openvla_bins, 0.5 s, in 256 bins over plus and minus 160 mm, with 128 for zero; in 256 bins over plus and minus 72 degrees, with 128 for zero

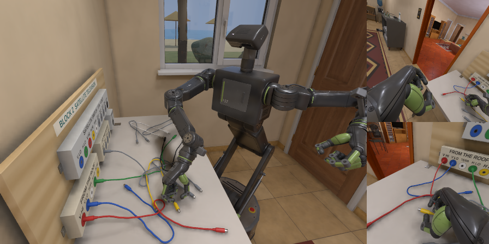R -20 283 657, 17 98 -1, -92 16 -37, 10, tips 18 29 107, 18 64 108, 7 43 74, -10 40 66, -21 39 60. L 382 101 517, -83 45 33, 12 -44 89, 10, tips 17 -29 106, 17 -65 107, 6 -43 74, -10 -40 66, -21 -39 60. Base. Camera 574, 3 -89 -45

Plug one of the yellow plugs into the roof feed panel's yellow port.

123 146 135 128 128 128 25 128 128 128 128 128 128 128 128 128 128 128 128 128 128 128 128 128 128 128 128 128 26 128 128 128 128 128 128 128 128 128 128 128 128 128 128 128 128 128 128
